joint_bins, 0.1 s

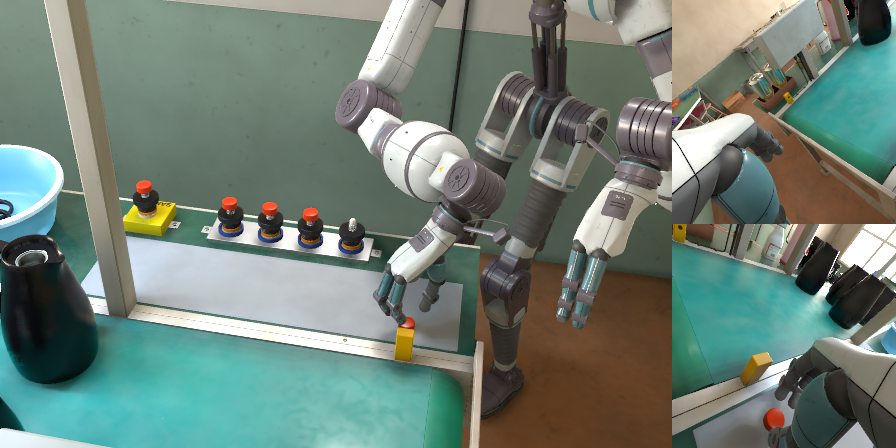R joints 56 -3 -70 90 -2 -101 83, 590 251 49, -1 1 -100, 96 -28 -1, 34, tips 21 30 153, 34 85 154, 9 85 154. L joints 14 39 27 128 34 -96 21, 516 522 251, 0 0 -100, -94 -34 0, 119, tips 21 14 152, 30 -130 154, 6 -130 154. Torso joints 513. Base. Camera 1368 933 992, -53 -61 -59, -77 64 3

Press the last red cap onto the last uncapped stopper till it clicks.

130 129 124 126 131 131 132 73 128 128 128 128 128 128 128 128 128 128 128 128 128 128 128 128 255 128 128 128 128 128 128 128 128 128 128 128 128 128
